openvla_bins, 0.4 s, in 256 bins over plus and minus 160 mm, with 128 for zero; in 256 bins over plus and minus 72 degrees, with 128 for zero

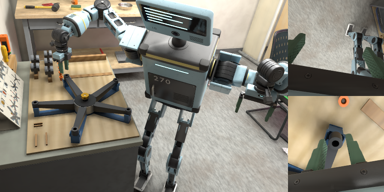R -465 -154 1532, -8 81 58, 39 -51 77, 36. L 449 74 1097, -9 81 58, -92 -29 25, 110. Base. Camera 930, 9 -81 -58

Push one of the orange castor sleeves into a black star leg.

100 124 169 127 133 131 84 128 128 128 128 128 128 255 128 128 128
